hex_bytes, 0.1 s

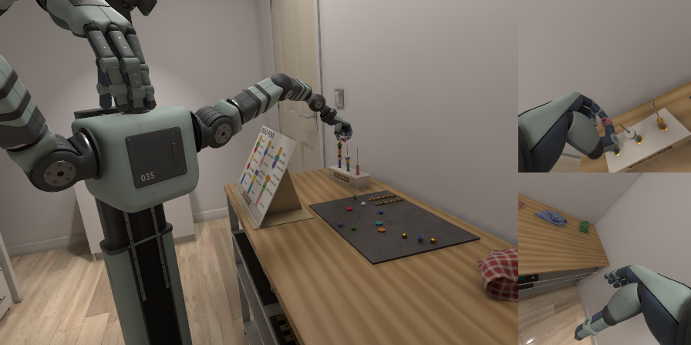R -148 15 372, 0 100 0, 70 0 -71, 81, tips 13 -10 103, 18 89 104, 3 90 105, -11 90 102. L 331 307 1389, 12 97 -19, -87 1 -50, 4, tips 15 -26 90, 15 -49 92, 5 -38 54, -8 -36 48. Base. Camera 482, -3 28 96, 100 9 0

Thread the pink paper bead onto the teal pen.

80080080080080080000080080080080080080080080080080080080080880480880B80E803FFF800800800800800800800800800800800800800800800
